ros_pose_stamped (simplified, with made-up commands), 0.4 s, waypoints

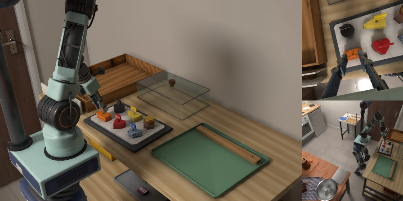R 345 265 90, 37 5 -93, 6 -100 -3, 35. Base. Camera -410 -1037 947, 55 68 -49, 76 -65 -5
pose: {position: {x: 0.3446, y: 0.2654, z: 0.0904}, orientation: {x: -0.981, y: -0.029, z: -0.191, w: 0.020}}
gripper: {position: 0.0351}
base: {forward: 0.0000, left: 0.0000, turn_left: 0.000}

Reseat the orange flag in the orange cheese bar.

pose: {position: {x: 0.3485, y: 0.2667, z: 0.0949}, orientation: {x: -0.984, y: -0.030, z: -0.173, w: 0.011}}
gripper: {position: 0.0312}
base: {forward: 0.0000, left: -0.0001, turn_left: 0.000}
